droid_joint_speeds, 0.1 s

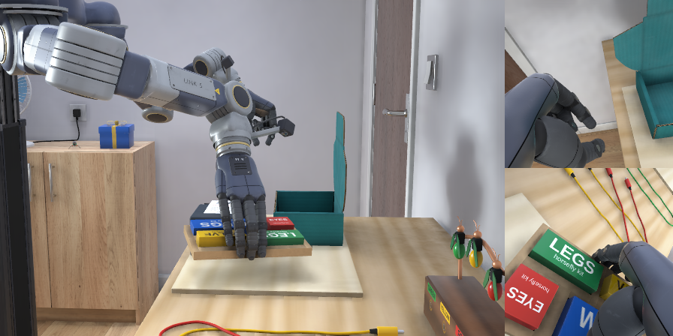R joints 50 83 -106 99 54 -94 126, 468 -300 73, -3 9 -100, 29 -95 -9, 96, tips 16 -19 119, 21 112 121, 4 111 123, -12 111 119, -28 103 103. L joints 68 63 -80 120 47 -75 66, 476 186 180, 9 -36 -93, -97 -23 0, 5, tips 15 -32 125, 15 -61 125, 6 -44 74, -10 -40 66, -21 -39 59. Torso joints 573. Base. Camera 524 -1268 347, -5 99 -16, 100 5 0

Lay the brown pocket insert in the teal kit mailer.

[0.08, 0.20, 0.23, 0.03, 0.24, 0.25, -0.78, 0.00, 0.000, 0.000, 0.000, 0.000, 0.000, 0.000, 0.000, 0.000, 0.000, 0.000, 0.000, 0.000, 0.000, 0.000, 0.000, -0.15, 0.33, -0.02, -0.13, 0.39, 0.07, -0.53, 0.94, 0.000, 0.000, 0.000, 0.000, 0.000, 0.000, 0.000, 0.000, 0.000, 0.000, 0.000, 0.000, 0.000, 0.000, 0.000, -0.002, 0.000, 0.000, 0.00]
